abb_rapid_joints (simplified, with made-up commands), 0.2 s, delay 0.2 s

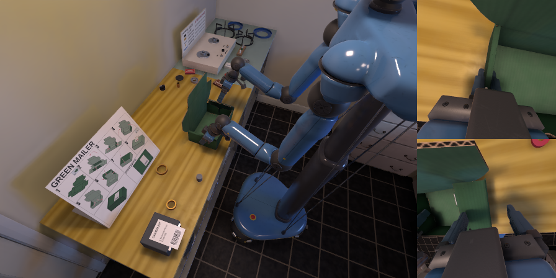R joints -1 9 107 9 -101 2, 527 -170 131, 25 16 -95, 6 -99 -15, 90. L joints -15 -1 99 -8 -72 17, 517 127 39, 46 1 -89, 2 -100 0, 13. Torso joints 845. Base. Camera 208 802 1003, 23 -57 -79, -91 -41 3
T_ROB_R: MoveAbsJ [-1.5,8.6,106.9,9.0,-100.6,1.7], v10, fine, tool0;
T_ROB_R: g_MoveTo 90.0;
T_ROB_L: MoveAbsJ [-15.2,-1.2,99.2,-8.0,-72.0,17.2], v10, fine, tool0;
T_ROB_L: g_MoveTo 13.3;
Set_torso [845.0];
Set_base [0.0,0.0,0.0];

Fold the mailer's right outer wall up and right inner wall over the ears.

T_ROB_R: MoveAbsJ [-8.5,7.8,101.4,6.3,-93.3,7.5], v150, fine, tool0;
T_ROB_R: g_MoveTo 90.3;
T_ROB_L: MoveAbsJ [-15.2,-0.8,97.7,-7.9,-71.4,17.3], v30, fine, tool0;
T_ROB_L: g_MoveTo 8.3;
